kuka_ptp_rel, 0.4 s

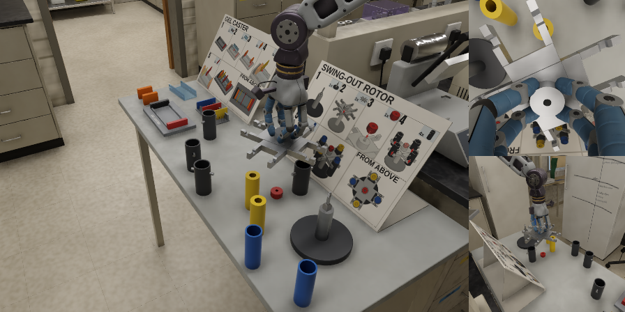R joints 16 43 86 0 51 35, 808 -173 201, 1 0 -100, 63 -78 1, 17, tips 19 -16 146, 18 18 146, -18 16 146, -18 -16 146. Torso joints 549. Base. Camera 792 602 680, 14 -80 -58, -99 -17 0

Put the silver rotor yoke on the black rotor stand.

PTP_REL {A1 -3.37, A2 -4.86, A3 9.89, A4 -0.17, A5 -5.24, A6 -0.98}
GRIP(2.2)
